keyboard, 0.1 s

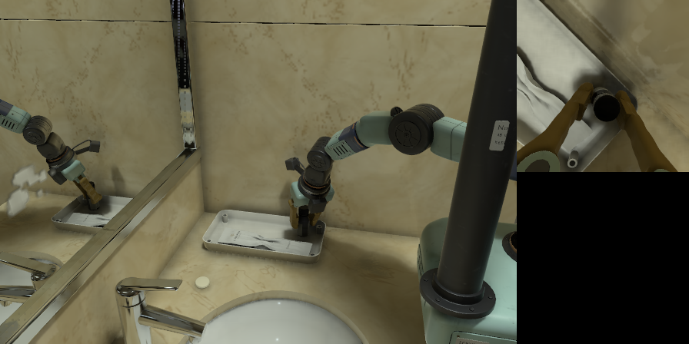R 98 547 884, -11 91 39, 96 0 28, 27. Camera 594, -1 43 90, 100 2 0

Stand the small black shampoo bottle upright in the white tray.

> a1 x5
